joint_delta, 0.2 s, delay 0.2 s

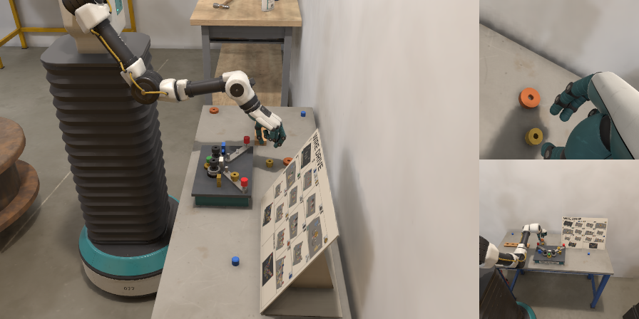R joints 27 8 74 -1 -65 14, 590 -317 897, 0 0 -100, 96 -27 0, 34, tips 15 22 124, 23 71 126, 6 71 125, -10 40 66, -21 40 59. Torso joints 443. Base. Camera 493 -1580 1696, 0 82 -57, 100 0 0

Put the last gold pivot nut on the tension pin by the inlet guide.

R498501504501499500499t500500500i500500500m501500500r500500500l500500500 B523532473
